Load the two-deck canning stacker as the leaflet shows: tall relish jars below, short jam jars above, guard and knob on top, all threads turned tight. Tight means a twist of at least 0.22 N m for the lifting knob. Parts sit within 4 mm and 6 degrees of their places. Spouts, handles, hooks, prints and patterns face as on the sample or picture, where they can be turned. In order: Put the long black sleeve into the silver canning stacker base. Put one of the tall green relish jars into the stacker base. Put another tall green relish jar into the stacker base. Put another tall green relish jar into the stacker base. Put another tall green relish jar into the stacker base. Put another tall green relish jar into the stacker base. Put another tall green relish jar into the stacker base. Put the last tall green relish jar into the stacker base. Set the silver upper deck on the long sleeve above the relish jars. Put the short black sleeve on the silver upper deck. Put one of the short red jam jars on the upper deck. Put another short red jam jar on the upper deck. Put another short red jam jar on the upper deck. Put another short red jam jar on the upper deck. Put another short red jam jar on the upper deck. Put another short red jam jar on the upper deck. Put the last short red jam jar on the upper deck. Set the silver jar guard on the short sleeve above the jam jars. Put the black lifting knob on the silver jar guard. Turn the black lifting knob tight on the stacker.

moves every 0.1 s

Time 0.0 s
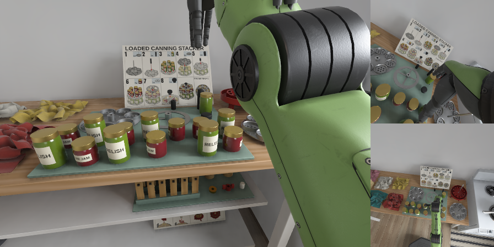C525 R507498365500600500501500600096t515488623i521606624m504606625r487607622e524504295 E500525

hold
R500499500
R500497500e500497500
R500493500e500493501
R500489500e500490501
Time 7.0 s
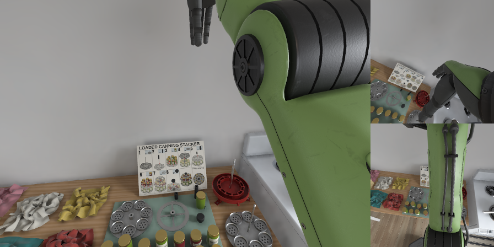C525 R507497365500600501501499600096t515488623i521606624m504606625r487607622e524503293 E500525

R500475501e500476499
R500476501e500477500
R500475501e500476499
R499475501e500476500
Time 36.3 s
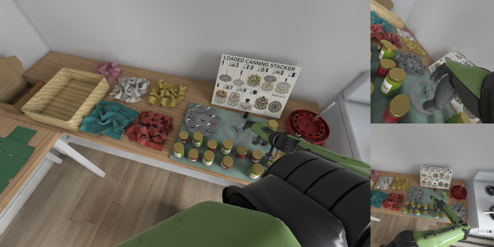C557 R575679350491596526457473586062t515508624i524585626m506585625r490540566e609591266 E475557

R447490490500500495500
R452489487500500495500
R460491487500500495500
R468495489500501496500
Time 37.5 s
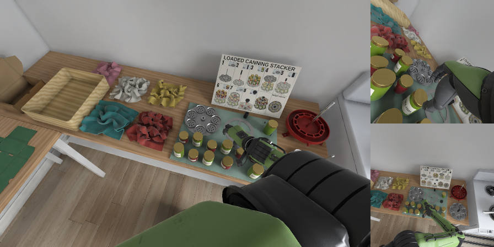C557 R553678344501596526458476588062t515508624i524585626m506585625r490540566e601604256 E475557

R500522500500503500500
R499526500500503500500
R499525500500503500500
R499520500
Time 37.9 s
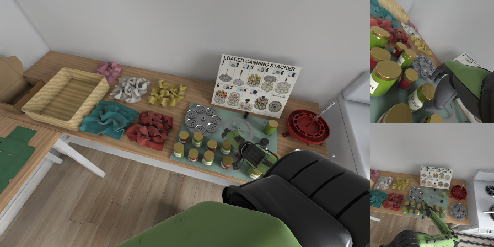C557 R553688344502596526462476589062t515508624i524585626m506585625r490540566e593612253 E475557

R500514500500501500500
R500510500500501500500
R500505500
hold
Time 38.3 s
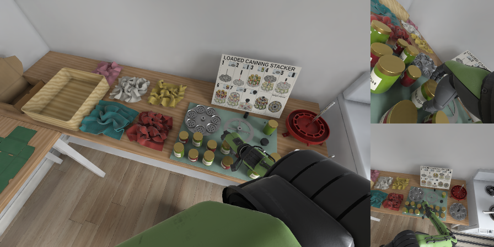C557 R553691344502596526463476590062t515508624i524585626m506585625r490540566e589615252 E475557

hold
Rt500506500i500497500m500496500
Ri500496500m500495500
R500500500t500506500i500496500m500495500
Rt500504500i500496500m500495500
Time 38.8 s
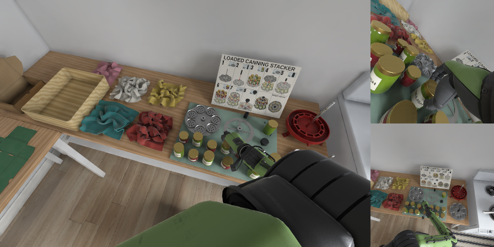C557 R553691344503596526463476590052t515514624i523581626m506580625r490540566e589615252 E475557

Rt500504500i500495500m500495500
Rt500499500i500495500m500495500
Ri500495500m500501500
Rt500506499i500498499m500498499r500500499
Rt501515498i500496499m500495499r500500497
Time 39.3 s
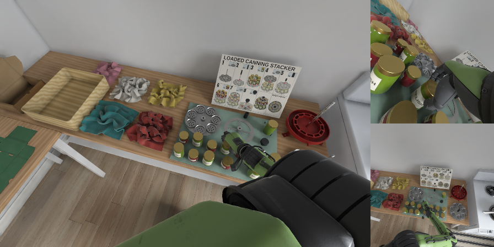C557 R553691344503596526463476590048t515515624i524577625m506578625r490540566e590615252 E475557

Rt502520497i499494499m500491498
Rt501517497i499492499r500500497
Rt501517497i499490499m500490498r500500497
hold
Rr500500497
Rr500501497
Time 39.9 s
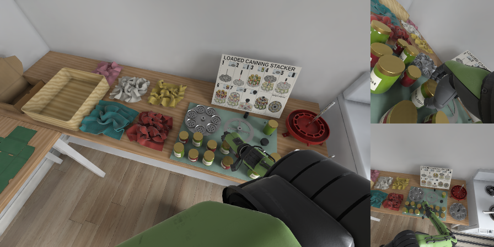C557 R553691344502596526463476590046t515517624i524577625m507577625r490541560e590615252 E475557

R500499500
R500493500r500501497
R500484501500499500500
R503473505501497500500
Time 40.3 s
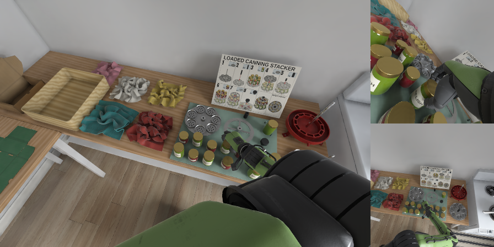C557 R553690344502596526463477590046t515516624i524577625m507577625r490542557e591613253 E475557

R507466510502496501500t501518497i499492499r500501499
R518469522504495501500
R529478530506494501500
R541489529505494500500
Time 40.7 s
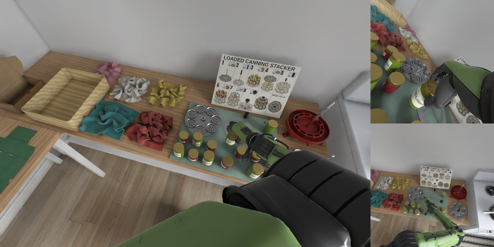C557 R560677352499595531457471585046t515516624i524577626m507577625r490543556e602602261 E475557

R548498520504494499500
R553504508502493498500
R554505497501492498500
R554504490500491498500
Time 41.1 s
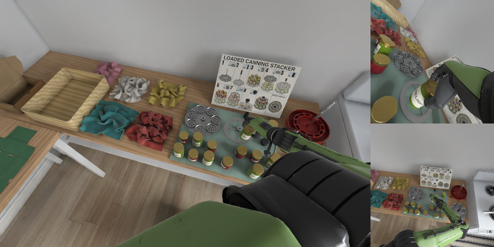C557 R581677357498594534448470580046t515516624i524577626m507577625r490543556e608592268 E475557

R554501485500490498500
R553496482499489498500
R551491479499489499500
R548486477498489499500
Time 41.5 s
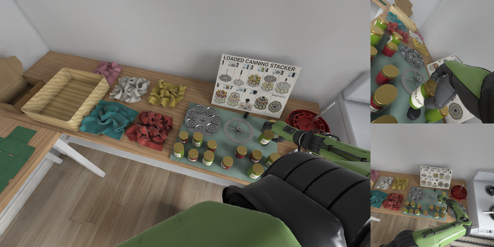C557 R602676349494594533436472571046t515516624i524577626m507577625r490543556e611585270 E475557

R547483475498490499500
R545480474498490499500
R542478473498491500500
R539478471497493500500
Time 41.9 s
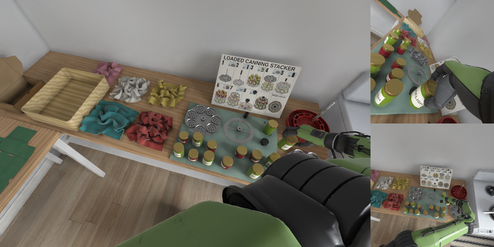C557 R619670340491595530427474563046t515516624i524577626m507577625r490543556e614579272 E475557

R536480471497496500500
R529488474497501500500
R521497479498504501500
R512503487498505500500
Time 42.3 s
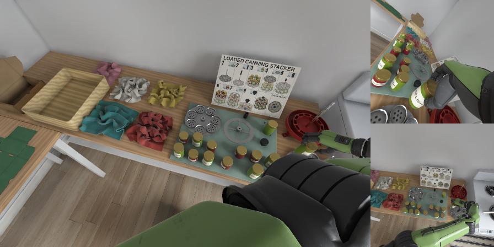C557 R634664328490596525426476562046t515516624i524577626m507577625r490543556e614578271 E475557

R505506494499505500500
hold
R500501500
hold
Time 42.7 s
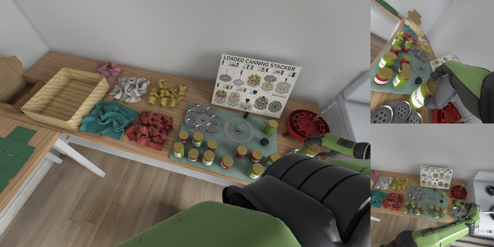C557 R635665327491596525428476566046t515516624i524577626m507577625r490543556e614580270 E475557

hold
R499505500500503499500
R499512500500506499500
R498520500500511499500
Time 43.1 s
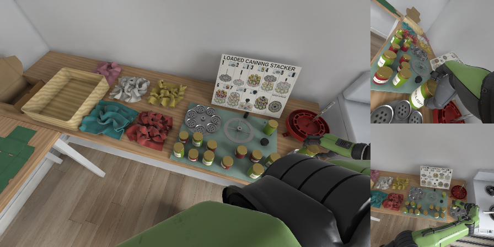C557 R635668327492597525431477568046t515516624i524577626m507577625r490543556e614581269 E475557

R499526500499514499500
R498531500499517499500
R499533500500518500500
R499528500501516500500
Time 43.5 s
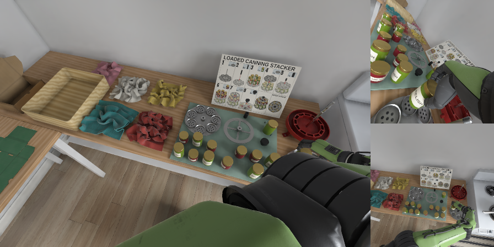C557 R635680327498597525448478582046t515516624i524577626m507577625r490543556e610589266 E475557

R500523500500513499500
R500517500500510499500
R499513500500508500500
R499509500500506500500
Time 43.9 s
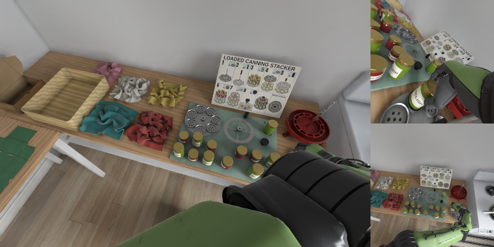C557 R635688327502597525461478589046t515516624i524577626m507577625r490543556e607595264 E475557

R500507500500504499500t501514498i499494499m500493498
R500504500t500505500i500498500m500498500
Rt500499500i500501500m500501500
Rt500498500i500502500m500502500
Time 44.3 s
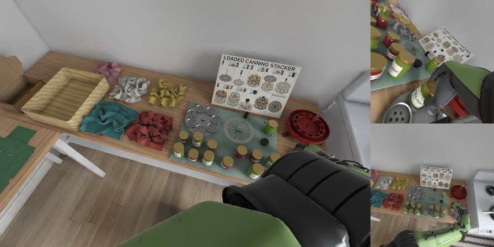C557 R635690327504597525464478591047t515515624i524577626m507577625r490543556e606597264 E475557

Rt500497500i500503500m500503500
Rt500496500i500504500m500504500
Rt500495500i500505500m500505500r500498504
Rt500497500r500497506
Rr500498508
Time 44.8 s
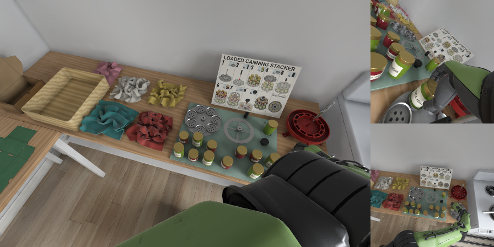C557 R635690327504597525464478591059t515510624i524584626m507584625r490540560e606597264 E475557

hold
Rr500500504
hold
hold
R500495500500498500500
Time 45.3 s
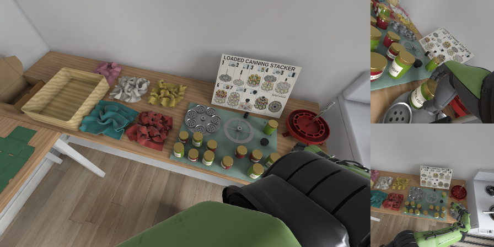C557 R635690327504597525464478591060t515509624i524584626m507584625r490540566e606597264 E475557

R500490500500495500500t500499500i500501500m500501500
R500483500500491500500
R500478500500488500500
R498476500500485499500
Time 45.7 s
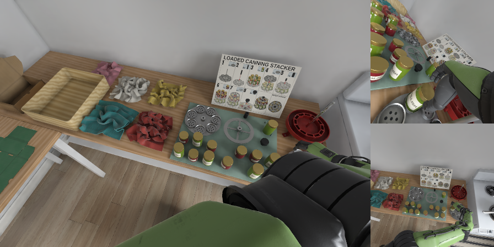C557 R635683327501597525452478585061t515509624i524585626m507585625r490540566e609592265 E475557

R494478500500483497500
R487482500500481497500
R481486500500481497500
R476490500500481497500
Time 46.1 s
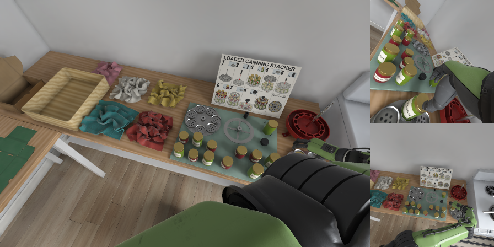C557 R630676327498597525430481569061t515509624i524585626m507585625r490540566e613583266 E475557

R473492500500482497500
R469494498501482498500
R466496495501482499500
R463498492501481500500
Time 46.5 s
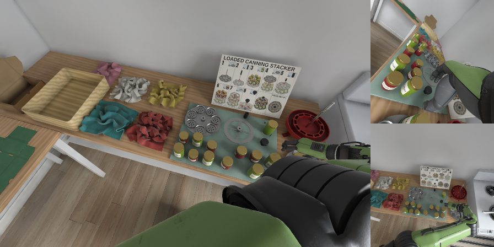C557 R616675326495597525414483548061t515509624i524585626m507585625r490540566e615577268 E475557

R460499490502481500500
R457499487502481501500
R454499483502482502500
R455500480502484502500
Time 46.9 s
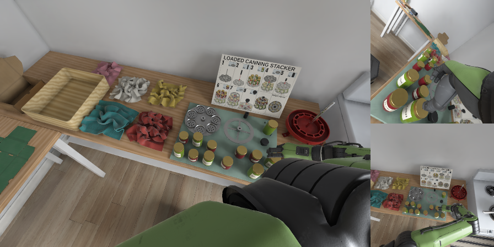C557 R598674320487596526405480524061t515509624i524585626m507585625r490540566e617572270 E475557

R458501480502488502500
R464502483502493502500
R472504486502497502500
R483504490501501502500
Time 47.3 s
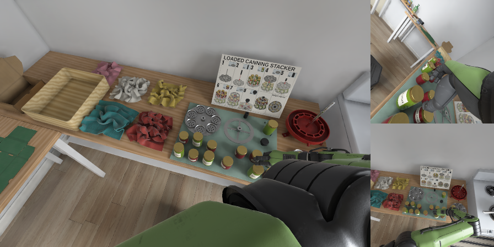C557 R584676314482594528404478514061t515509624i524585626m507585625r490540566e617571268 E475557

R492504495501503501500
hold
R499501500
hold
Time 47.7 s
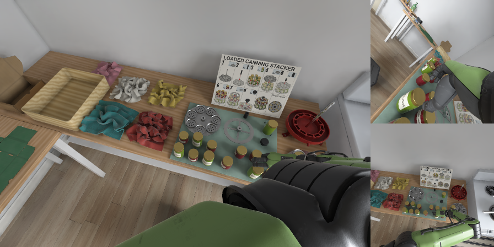C557 R583677313483594529404477517061t515509624i524585626m507585625r490540566e617572266 E475557

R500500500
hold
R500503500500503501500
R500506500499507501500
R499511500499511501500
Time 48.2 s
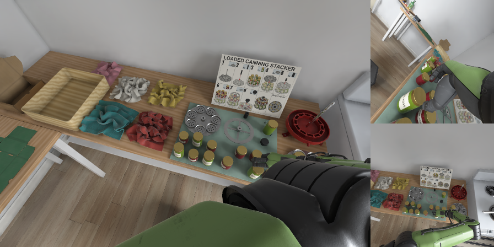C557 R583678313483594529405476521061t515509624i524585626m507585625r490540566e617574264 E475557

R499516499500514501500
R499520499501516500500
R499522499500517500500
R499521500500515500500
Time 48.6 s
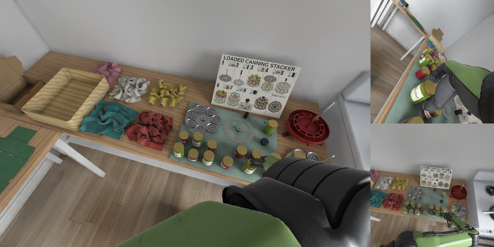C557 R583685313489594532412476541061t515509624i524585626m507585625r490540566e614583255 E475557

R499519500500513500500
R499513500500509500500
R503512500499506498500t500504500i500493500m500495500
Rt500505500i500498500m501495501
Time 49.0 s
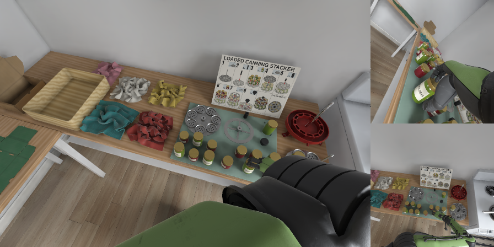C557 R582689314490593536419471551066t515509624i524592625m506587623r490540566e611590251 E475557

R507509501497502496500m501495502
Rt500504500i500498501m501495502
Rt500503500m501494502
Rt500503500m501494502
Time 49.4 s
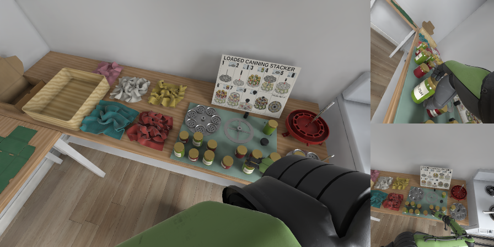C557 R582690314489592537420470552065t515515624i524596624m505593624r490540566e610591250 E475557

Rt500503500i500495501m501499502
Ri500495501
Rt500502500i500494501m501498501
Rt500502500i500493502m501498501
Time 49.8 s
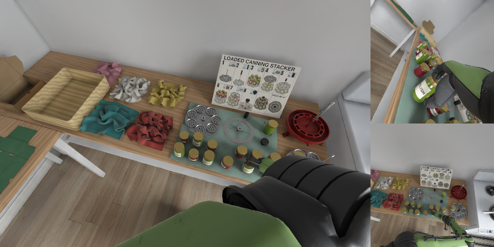C557 R582690314490593536420471552068t515517625i524601623m505600624r490540566e610591249 E475557

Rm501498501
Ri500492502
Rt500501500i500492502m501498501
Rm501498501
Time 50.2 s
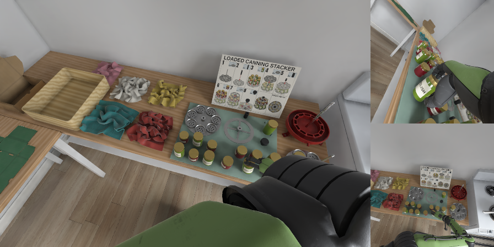C557 R582690314490593536420472552070t515519625i524603623m506603625r490540566e610591249 E475557

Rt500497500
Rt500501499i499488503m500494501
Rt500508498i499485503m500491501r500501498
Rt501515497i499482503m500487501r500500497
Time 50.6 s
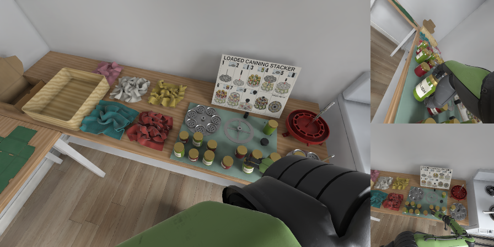C557 R582690314491593536420472552068t515520624i524604623m505603625r490540565e610591249 E475557

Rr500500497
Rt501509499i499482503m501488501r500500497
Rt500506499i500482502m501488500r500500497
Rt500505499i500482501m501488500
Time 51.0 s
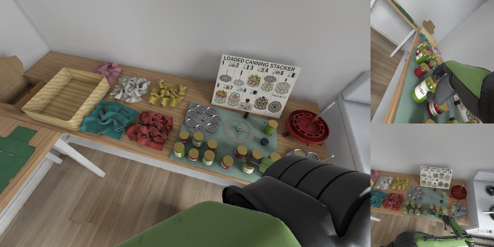C557 R582690314490593536420471552049t516534622i523598624m505597625r490540561e610591250 E475557

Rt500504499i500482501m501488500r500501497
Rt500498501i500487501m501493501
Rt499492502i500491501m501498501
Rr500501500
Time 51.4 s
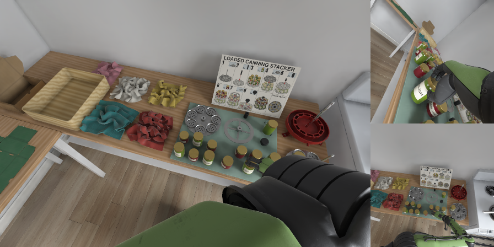C557 R582690314489592536420470552046t516534622i523595624m505594624r490541558e610591250 E475557

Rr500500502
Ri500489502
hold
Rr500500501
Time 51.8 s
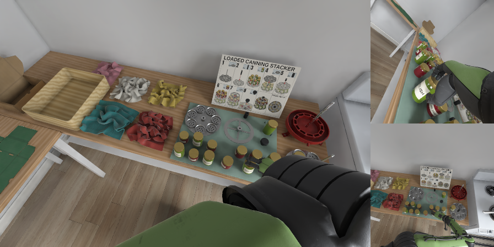C557 R582690314489593536420471552054t515529623i524598624m505597624r490541560e610591250 E475557

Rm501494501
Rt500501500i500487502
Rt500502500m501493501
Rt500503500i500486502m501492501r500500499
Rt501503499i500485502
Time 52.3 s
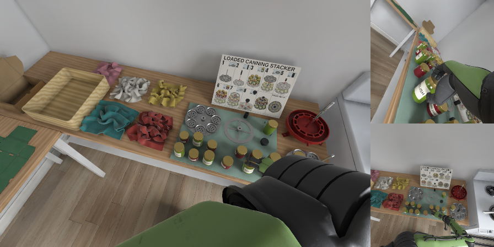C557 R582690314489593536420471552051t515531623i524597624m505597624r490541560e610591250 E475557

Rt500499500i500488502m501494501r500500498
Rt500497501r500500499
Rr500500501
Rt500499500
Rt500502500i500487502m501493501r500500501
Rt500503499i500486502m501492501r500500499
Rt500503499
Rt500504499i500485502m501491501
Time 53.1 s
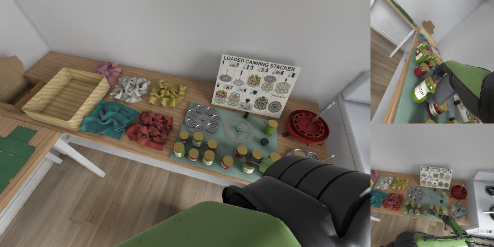C557 R582690314489593536420470552051t515531623i523597624m505597624r490541559e610591250 E475557

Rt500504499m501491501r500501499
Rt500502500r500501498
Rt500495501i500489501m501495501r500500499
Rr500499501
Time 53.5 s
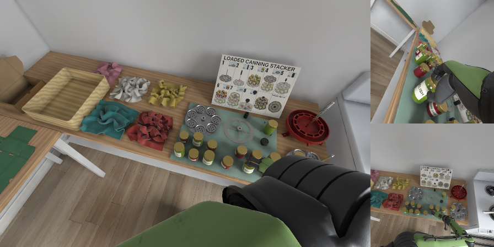C557 R582690314489593536420470552048t516533622i523596624m505596624r490542558e610591250 E475557

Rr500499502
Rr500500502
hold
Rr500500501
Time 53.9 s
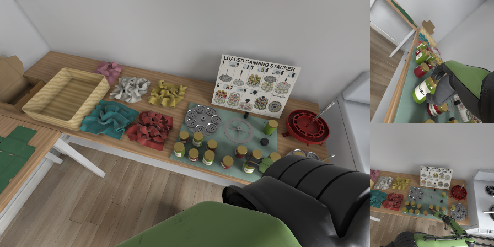C557 R582690314489593536420470552053t515529623i523597624m505597624r490542560e610591250 E475557

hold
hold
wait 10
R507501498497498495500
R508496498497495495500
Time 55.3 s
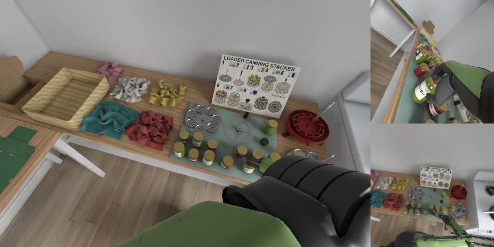C557 R582690314490593536419471551053t515529623i523596624m505596625r490541561e610591250 E475557

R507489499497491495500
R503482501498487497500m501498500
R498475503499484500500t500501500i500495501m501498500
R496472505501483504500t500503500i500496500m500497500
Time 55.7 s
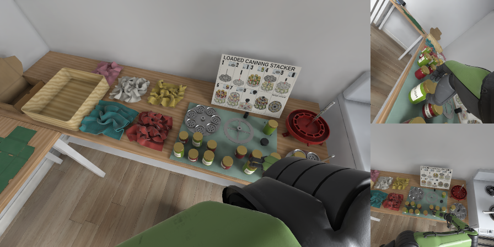C557 R583683313486594533411474538045t515529623i523586625m506591625r490541561e614582256 E475557

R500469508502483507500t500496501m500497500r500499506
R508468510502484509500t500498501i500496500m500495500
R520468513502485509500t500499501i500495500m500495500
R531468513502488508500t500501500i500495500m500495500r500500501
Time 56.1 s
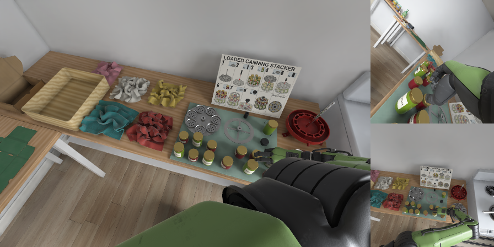C557 R585671317469590530409463516041t515527624i523581625m506586625r490540566e616574267 E475557

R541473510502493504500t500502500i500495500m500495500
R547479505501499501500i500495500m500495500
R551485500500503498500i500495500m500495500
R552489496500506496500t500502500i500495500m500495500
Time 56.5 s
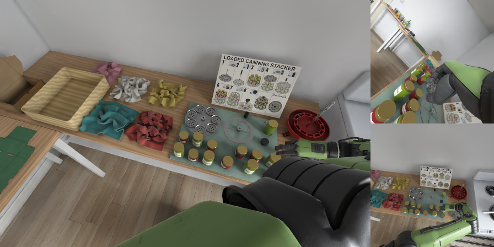C557 R604661320465589529409460511033t515529624i523574625m506580625r490540566e616573271 E475557

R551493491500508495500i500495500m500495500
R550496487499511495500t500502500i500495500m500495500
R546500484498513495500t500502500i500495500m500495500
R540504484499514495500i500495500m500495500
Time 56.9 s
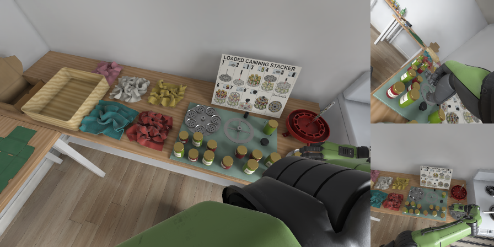C557 R625659315475591532409467525025t515531624i523568625m506573625r490540566e616576269 E475557

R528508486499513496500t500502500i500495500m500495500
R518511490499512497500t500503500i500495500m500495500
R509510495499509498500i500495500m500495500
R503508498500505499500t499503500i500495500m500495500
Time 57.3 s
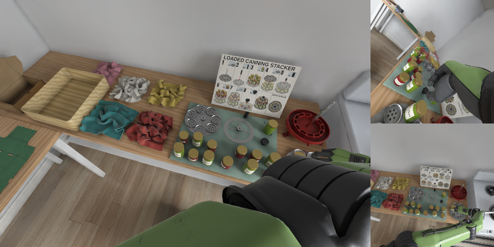C557 R634663311484593534413470540016t516534624i523562626m506567625r490540566e614581265 E475557

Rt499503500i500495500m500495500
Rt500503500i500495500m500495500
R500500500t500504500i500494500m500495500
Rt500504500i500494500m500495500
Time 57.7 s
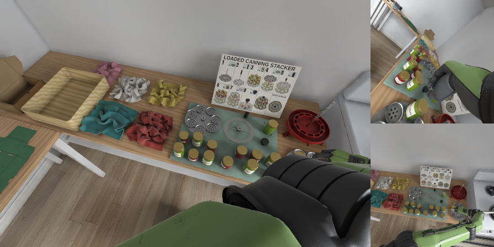C557 R634664311485592535414471541006t515538624i523556626m506561625r490540566e614581265 E475557

Rt500504500i500495500m500495500
R499500500t500494500i500505500m500501500
R496501503500499499500t500485500i500515500m500511500
R492502507500498499500t500477500i501523500m500520500
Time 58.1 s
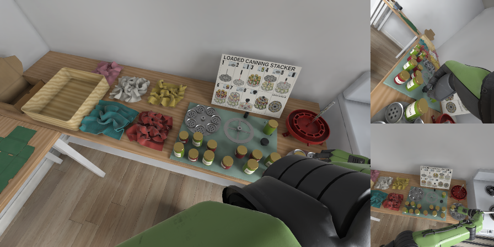C557 R634664311485593535413471541010t515534624i523557626m506561625r490540566e614581265 E475557

R485503512500496498500t500475500i500524500m500522500
R479505517499494497500t500482500i500519500m500517500
R470508520499492496500
R462510520499490496500
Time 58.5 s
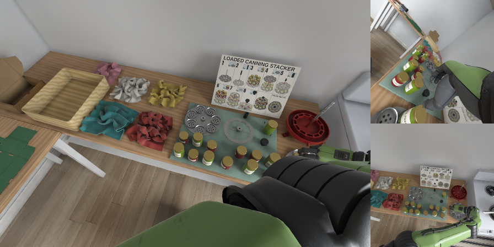C557 R625667318486593533409475534058t515510625i524583626m506584626r490540566e615577267 E475557

R457510517499490496500
R454509512498490497500
R452509507498490497500
R451508502499491497500
